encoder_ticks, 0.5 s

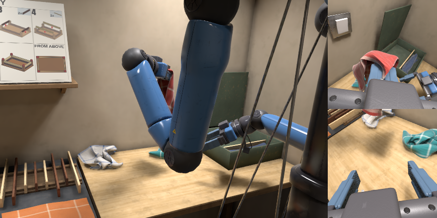R joints -6 -25 119 46 -56 -57, 402 -49 146, 54 65 -53, 77 -64 0, 94. L joints 11 2 136 61 -88 -38, 485 99 399, 55 -78 -31, -82 -58 0, 7. Torso joints 755. Base. Camera -424 577 549, 85 -45 -26, -45 -89 5
1981,1768,3407,2569,1412,1396,94,2178,2068,3596,2736,1042,1618,7,755,0,0,2048

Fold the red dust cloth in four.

1961,1780,3404,2581,1438,1407,83,2178,2068,3596,2737,1042,1618,8,755,0,0,2048
